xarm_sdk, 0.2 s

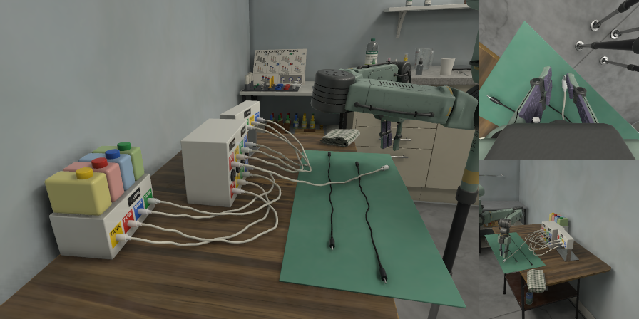R 252 -342 840, -10 -4 -99, -40 92 0, 26. Base. Camera 873 665 1229, -8 -92 -37, -99 10 -4
arm.set_servo_cartesian([252.1, -341.5, 839.6, 179.9, -6.3, -156.6])
arm.set_gripper_position(187)
base.move(0.0, 0.0, 0.0)

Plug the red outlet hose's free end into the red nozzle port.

arm.set_servo_cartesian([252.5, -341.7, 839.9, 179.9, -6.2, -156.6])
base.move(12.0, 20.2, 0.0)
